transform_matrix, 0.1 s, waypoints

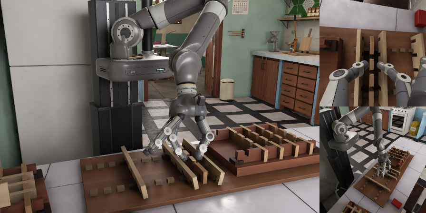R 555 -39 61, 41 -19 -89, -26 -96 8, 23, tips 0 -24 175, 30 124 157, 0 22 178, -30 124 157. Base. Camera 1189 -522 415, -83 49 -26, 51 86 0
matrix: 0.876 -0.263 0.405 0.555 -0.202 -0.961 -0.189 -0.039 0.439 0.084 -0.895 0.061; gripper: 0.023; thumb: 0.000 -0.024 0.175; index: 0.030 0.124 0.157; middle: 0.000 0.022 0.178; ring: -0.030 0.124 0.157
base: 0.000 0.000 0.000

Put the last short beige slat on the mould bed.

matrix: 0.874 -0.263 0.408 0.555 -0.205 -0.962 -0.182 -0.038 0.440 0.075 -0.895 0.056; gripper: 0.014; thumb: 0.000 -0.019 0.176; middle: 0.000 0.016 0.178; ring: -0.030 0.124 0.158
base: 0.001 0.000 0.000
